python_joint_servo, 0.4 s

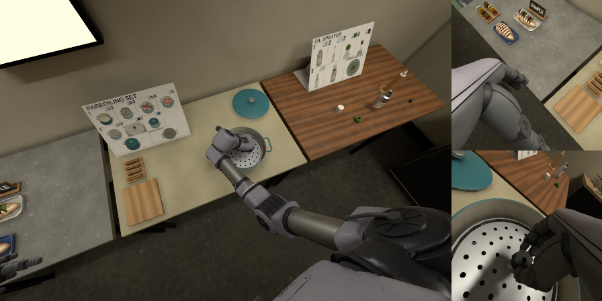R joints 17 -7 66 -42 -91 104, 471 -321 116, -1 0 -100, -16 -99 0, 28, tips 15 26 124, 22 69 125, 5 68 125, -12 43 56, -28 40 51. L joints -11 99 134 73 -66 118, 426 385 446, 3 -51 -86, -47 -77 44, 96, tips 15 12 123, 26 -105 124, 5 -106 125, -16 -106 122, -40 -102 103. Torso joints 693. Base. Head -35 66. Camera 208 -34 933, 33 -23 -91, -57 -82 0
right.servo_j([0.289, -0.115, 1.144, -0.741, -1.594, 1.818])
right.gripper.move(0.028)
right.move_thumb(0.015, 0.026, 0.124)
right.move_index(0.022, 0.069, 0.125)
right.move_middle(0.005, 0.068, 0.125)
right.move_ring(-0.012, 0.043, 0.056)
right.move_little(-0.028, 0.040, 0.051)
left.servo_j([-0.187, 1.733, 2.345, 1.270, -1.154, 2.065])
left.gripper.move(0.096)
left.move_thumb(0.015, 0.012, 0.123)
left.move_index(0.026, -0.105, 0.124)
left.move_middle(0.005, -0.106, 0.125)
left.move_ring(-0.016, -0.106, 0.122)
left.move_little(-0.040, -0.102, 0.103)
torso.move(0.693)
base.move(0.000, 0.000, 0.000)
head.move(-0.612, 1.152)

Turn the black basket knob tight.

right.servo_j([0.256, -0.117, 1.197, -0.756, -1.547, 1.715])
right.gripper.move(0.013)
right.move_thumb(0.018, 0.051, 0.115)
right.move_index(0.021, 0.054, 0.121)
right.move_middle(0.005, 0.055, 0.120)
right.move_ring(-0.012, 0.042, 0.056)
left.servo_j([-0.193, 1.740, 2.344, 1.270, -1.145, 2.068])
